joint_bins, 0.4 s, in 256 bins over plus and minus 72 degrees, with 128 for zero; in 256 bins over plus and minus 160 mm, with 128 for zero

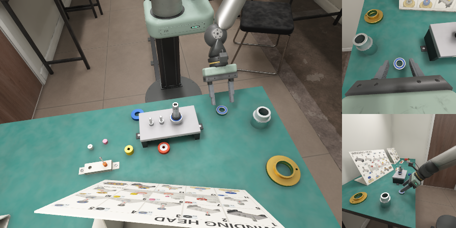R joints -67 64 -59 125 -36 -36 -95, 577 121 51, 68 0 -73, 0 -100 0, 56. Torso joints 497. Base. Camera 1053 -98 643, -61 4 -80, 14 99 -6

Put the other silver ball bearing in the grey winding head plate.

131 135 131 124 133 126 128 130 128 128 128 128
